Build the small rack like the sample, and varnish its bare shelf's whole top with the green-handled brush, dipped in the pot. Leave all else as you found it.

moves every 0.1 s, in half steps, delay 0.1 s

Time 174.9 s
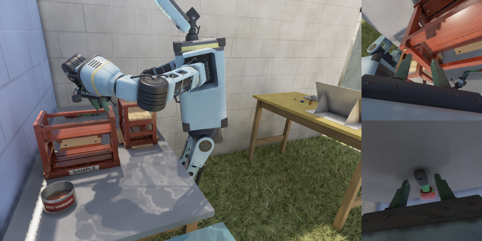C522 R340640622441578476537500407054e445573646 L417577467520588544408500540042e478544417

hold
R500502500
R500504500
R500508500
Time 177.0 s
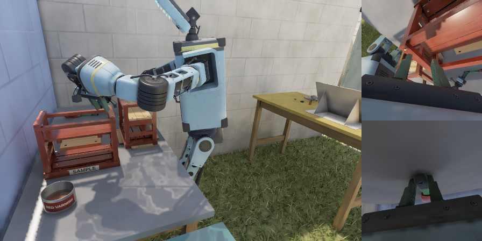C522 R341643622442578477537499407026e445574644 L417577467520587544408500540042e478544417

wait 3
R500474500
R502446500500498500500
R512418502500490502500
R530406505500480500500
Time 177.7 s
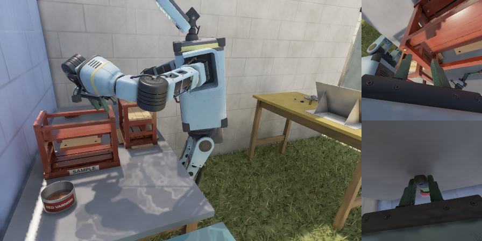C522 R341635622442578476538500408026e445571649 L417577467520587544408500540042e478544417

R544398508500472500500
R554402508498468500500e537456577
R558406508498466502500e537458567
R560406508498464500500e538462558
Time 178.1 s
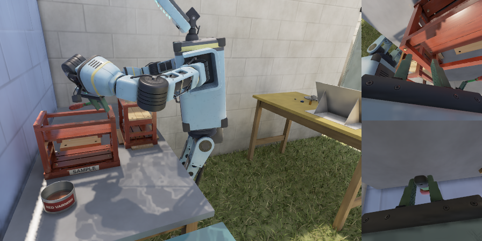C522 R352615623449578465556500417026e452563665 L417577467520587544408500540042e478544417

R560402506498462500500e534462549
R562408508500464500500
R560404508500464502500
R560404508498464500500
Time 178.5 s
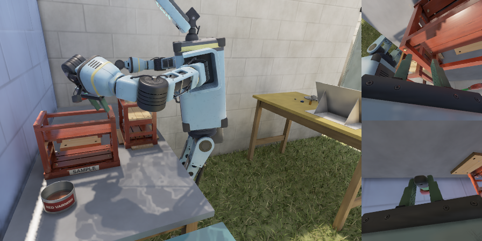C522 R365595625460579453576500435026e459555676 L417577467520587544408500540042e477544417

R558410508498466500500
R554416508498468500500
R542434506498476500500
R528454503498484500500
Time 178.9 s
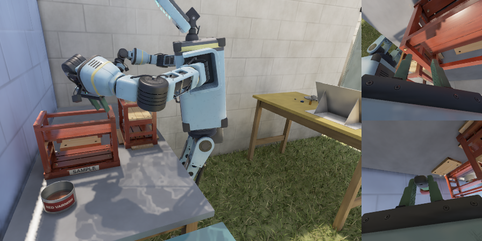C522 R377577628473579444590500455026e464548682 L417577467520587544408500540042e478544417

R512478502498492500500
R504492500
hold
hold
